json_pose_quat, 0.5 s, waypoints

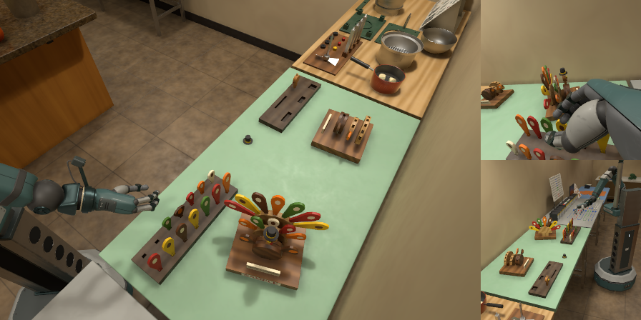R -55 624 239, -62 53 -58, 64 77 1, 24, tips 15 27 125, 21 66 126, 4 67 126. Base. Camera 369 834 920, -60 5 -80, 8 100 1
{"arm": {"position": [-0.055, 0.624, 0.239], "rotation": [0.430, -0.301, -0.836, -0.161], "gripper": 0.024, "thumb": [0.015, 0.027, 0.125], "index": [0.021, 0.066, 0.126], "middle": [0.004, 0.067, 0.126]}, "base": [0.000, 0.000, 0.000]}

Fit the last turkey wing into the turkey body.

{"arm": {"position": [-0.081, 0.673, 0.069], "rotation": [0.464, -0.299, -0.817, -0.170], "gripper": 0.025, "index": [0.022, 0.067, 0.126]}, "base": [0.000, 0.000, 0.001]}
